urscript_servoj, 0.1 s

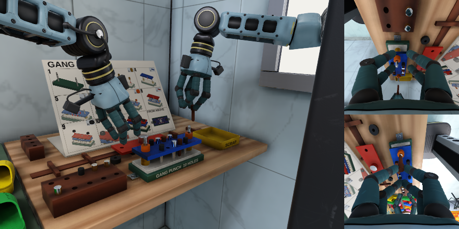R joints -2 36 -24 116 43 -88 -143, 355 -181 163, 1 24 -97, -100 5 0, 6, tips 19 -12 129, 19 11 130, -19 5 130, -19 -4 130. L joints 36 33 -80 101 -131 57 71, 353 12 116, 4 -38 -92, 100 9 1, 20, tips 19 17 131, 19 -19 131, -19 -22 132, -19 22 132. Torso joints 908. Base. Camera -121 232 295, 77 -58 -25, -59 -80 3
servoj([-0.0294, 0.6322, -0.4174, 2.0207, 0.7493, -1.5380, -2.4919]) # right
rq_move(241) # right
set_thumb([0.019, -0.012, 0.129]) # right
set_index([0.019, 0.011, 0.130]) # right
set_middle([-0.019, 0.005, 0.130]) # right
set_ring([-0.019, -0.004, 0.130]) # right
servoj([0.6262, 0.5772, -1.3915, 1.7588, -2.2873, 0.9970, 1.2357]) # left
rq_move(210) # left
set_thumb([0.019, 0.017, 0.131]) # left
set_index([0.019, -0.019, 0.131]) # left
set_middle([-0.019, -0.022, 0.132]) # left
set_ring([-0.019, 0.022, 0.132]) # left
set_torso([0.908])
set_base([0.000, 0.000, 0.0000])

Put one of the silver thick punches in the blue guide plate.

servoj([-0.0207, 0.7128, -0.3371, 1.9523, 0.7763, -1.5432, -2.4916]) # right
rq_move(255) # right
set_thumb([0.019, 0.010, 0.118]) # right
set_index([0.019, -0.026, 0.104]) # right
set_middle([-0.019, -0.027, 0.105]) # right
set_ring([-0.019, 0.029, 0.103]) # right
servoj([0.6183, 0.5883, -1.3972, 1.6659, -2.2500, 0.9514, 1.1507]) # left
rq_move(238) # left
set_thumb([0.019, 0.014, 0.130]) # left
set_index([0.019, -0.013, 0.130]) # left
set_middle([-0.019, -0.013, 0.130]) # left
set_ring([-0.019, 0.013, 0.130]) # left
set_base([0.000, 0.000, 0.0001])
